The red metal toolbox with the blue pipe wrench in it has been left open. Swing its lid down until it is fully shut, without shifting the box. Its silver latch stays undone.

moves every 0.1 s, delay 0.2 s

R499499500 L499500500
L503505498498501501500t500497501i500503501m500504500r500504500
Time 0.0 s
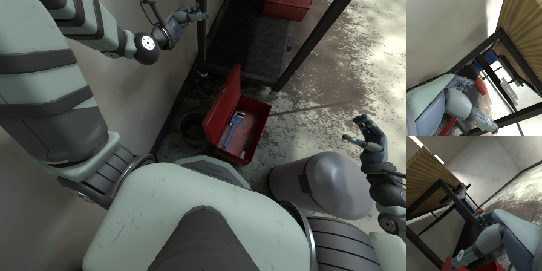C568 R618595298433494574574496567081t513490603i518589604m503590605r489590602e624548216 L498557369594488531527473408081t513510603i518411604m503411605r489410602e451504296

L510515496495503502500t500493501i500507501m500507500r500507500
L516528494492506504500t500490501i500510501m500510500r500510500
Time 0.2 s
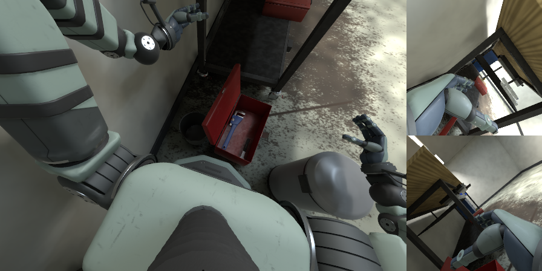C568 R618594298433494574574496567081t513490603i518589604m503590605r489590602e624548216 L498558369595489531527472408081t513510603i518411604m503411605r489411602e452504296

L518541494488508506500t500489500i500511500m500511500r500511500
L517550494486508507500t500489500i500510500m500511500r500511500
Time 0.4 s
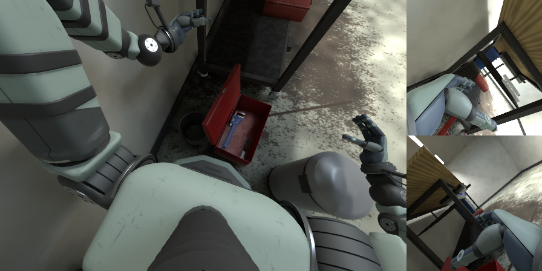C568 R618595298433494574574496567081t513490603i518589604m503590605r489590602e624548216 L501562368595492529525469408078t513506604i518416606m503415605r490415602e453504297

L513555495484508508500t500499500i500500499m500501500r500506500e517519523
L507557497483508508500t500485500i500508500m500505500r500506500e515522524
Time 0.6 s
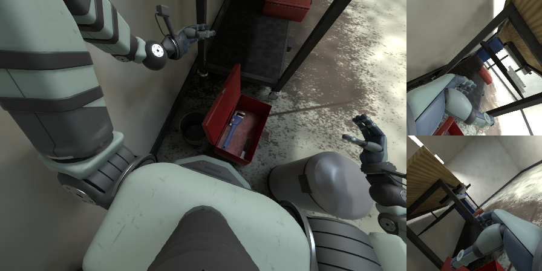C568 R618595298433494574574496567081t513490603i518589604m503590605r489590602e624548216 L505571367597499523521461410064t513499605i518423605m503422605r490422602e455506300

L502558498483507508500t500498500i500501500m500502500r500501500e512525525
L498558499483505508500t500497500i500505500m500505500r500503500
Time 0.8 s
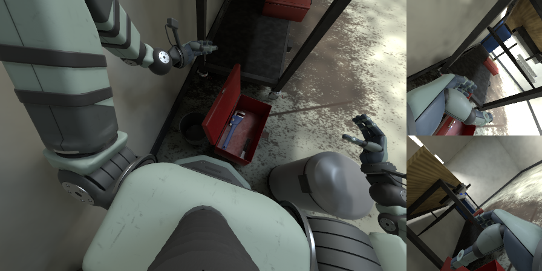C568 R618595298433494574574496567081t513490603i518589604m503590605r489590602e624548216 L507586366598508515518450415059t513496605i518425605m503424605r490426602e460513308

L495558500483504508500t500494499i500506500m500503500
L493557502483504508500t501476496i500515499m500507499
